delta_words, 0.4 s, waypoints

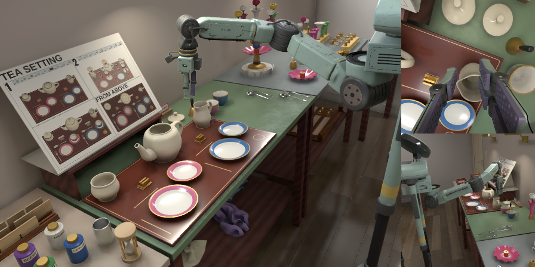R -92 488 1200, -10 99 2, 26 1 97, 31. Base. Camera 643, -4 49 87, 100 9 0

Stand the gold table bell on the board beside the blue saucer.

R right 3 down 33 away 121 tipnear 1 cw 5 tipright 6 B500500500
